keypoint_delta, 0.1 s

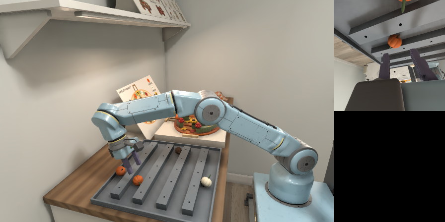R -139 424 605, 32 94 -13, 40 -1 91, 42. Base. Camera 1363, -1 34 94, 100 4 0

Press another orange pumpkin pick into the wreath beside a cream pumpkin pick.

R500505501498499496499500496 B500500500
